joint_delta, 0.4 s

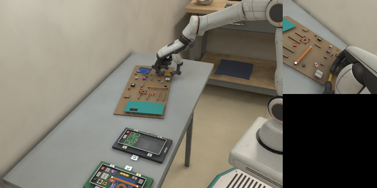R joints 11 11 107 27 50 -77, 632 11 13, -5 7 -100, 87 50 -1, 18, tips 24 39 154, 24 95 156, 9 62 105, -14 57 94, -31 55 85. Torso joints 345. Base. Camera -74 927 706, 58 -58 -57, -74 -67 -5

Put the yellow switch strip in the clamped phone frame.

R500500500501500500493t501505500i501495500m499500500r500500500l500500500 B500500500
